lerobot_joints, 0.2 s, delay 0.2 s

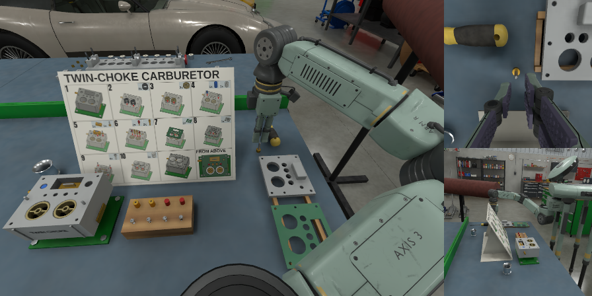R joints 54 106 -75 104 110 -101 -53, 690 4 939, -1 0 -100, -96 -28 1, 18. Torso joints 584. Base. Head 13 45. Camera 236 18 1317, 69 15 -70, 22 -98 0
{"j1.pos": 54.1, "j2.pos": 105.7, "j3.pos": -74.9, "j4.pos": 103.7, "j5.pos": 109.5, "j6.pos": -100.6, "j7.pos": -52.7, "grip.pos": 15, "t1.pos": 584.3, "forward.pos": 0.0, "left.pos": 0.0, "turn_left.pos": 0.0, "pan.pos": 12.6, "tilt.pos": 44.8}

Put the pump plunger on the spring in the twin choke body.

{"j1.pos": 54.0, "j2.pos": 105.2, "j3.pos": -75.4, "j4.pos": 104.0, "j5.pos": 108.6, "j6.pos": -100.0, "j7.pos": -52.6, "grip.pos": 15, "t1.pos": 584.4, "forward.pos": 0.0, "left.pos": 0.1, "turn_left.pos": 0.0, "pan.pos": 12.6, "tilt.pos": 44.8}
